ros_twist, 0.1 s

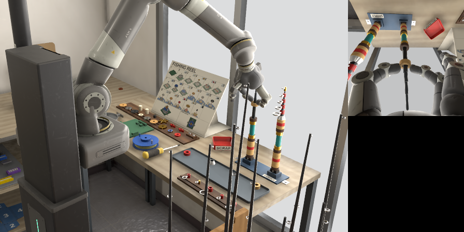R 682 -214 281, 46 2 -89, 9 99 7, 21, tips 0 -25 158, 30 95 176, 0 19 160, -30 95 176. Base. Camera -603 -1043 856, 65 65 -39, 71 -70 1

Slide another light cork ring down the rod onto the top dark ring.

twist: {linear: {x: 0.002, y: -0.003, z: -0.135}, angular: {x: 0.00, y: 0.00, z: 0.00}}
gripper: {position: 0.006}
thumb: {thumb_x: 0.000, thumb_y: 0.000, thumb_z: 0.000}
index: {index_x: 0.000, index_y: 0.000, index_z: 0.000}
middle: {middle_x: 0.000, middle_y: 0.000, middle_z: 0.000}
ring: {ring_x: 0.000, ring_y: 0.000, ring_z: 0.000}
cmd_vel: {linear: {x: 0.000, y: 0.000}, angular: {z: 0.00}}
